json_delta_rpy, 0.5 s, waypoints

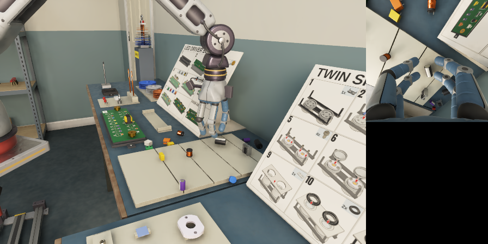R 601 -548 57, 0 0 -100, 98 -20 0, 31, tips 18 -23 146, 18 24 147, -18 23 146, -18 -23 147. Base. Camera -45 -692 339, 87 32 -37, 35 -94 0

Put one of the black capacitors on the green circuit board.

{"arm": {"position": {"x": -1.6, "y": -0.1, "z": -2.5}, "rotation": {"roll": 0.3, "pitch": 0.0, "yaw": 12.1}, "thumb": {"thumb_x": 0.0, "thumb_y": -0.2, "thumb_z": 0.1}, "index": {"index_x": 0.0, "index_y": -0.1, "index_z": 0.1}, "middle": {"middle_x": 0.0, "middle_y": 0.3, "middle_z": 0.1}, "ring": {"ring_x": 0.0, "ring_y": 0.1, "ring_z": 0.1}}}
